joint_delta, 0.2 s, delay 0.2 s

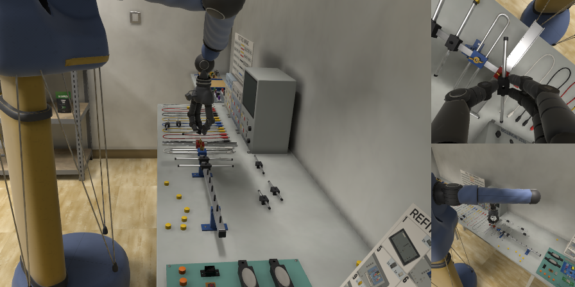R joints 78 83 -108 133 -68 -22 50, 397 -472 153, -1 0 -100, 6 100 0, 18, tips 0 -20 176, 15 20 178, -15 21 178. Torso joints 902. Base. Camera -588 -1599 676, 64 67 -37, 74 -67 6

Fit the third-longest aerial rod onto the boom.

R522650497500502534514485t500524489i500481492m500482493 B500500500
